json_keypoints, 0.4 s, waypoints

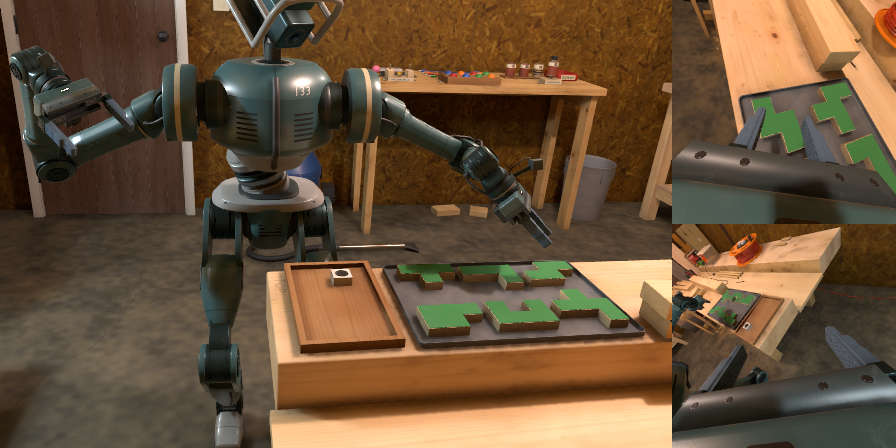R 343 -338 299, 56 65 -51, 65 -73 -21, 110. L 401 559 100, 36 65 -67, 89 -46 3, 50. Base. Camera 1476 -99 602, -90 17 -39, 16 99 5
{"right": {"points": [275.1, -416.2, 360.6, 300.4, -290.9, 312.7, 384.9, -385.9, 285.4]}, "left": {"points": [358.2, 480.8, 180.1, 432.1, 543.2, 100.9, 369.5, 575.4, 99.1]}, "base": [0.0, 0.0, 0.000]}

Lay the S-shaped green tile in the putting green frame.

{"right": {"points": [275.1, -416.2, 360.3, 300.3, -290.9, 312.4, 384.8, -385.8, 285.0]}, "left": {"points": [383.9, 519.7, 170.1, 429.0, 601.3, 86.8, 359.0, 609.2, 86.4]}}
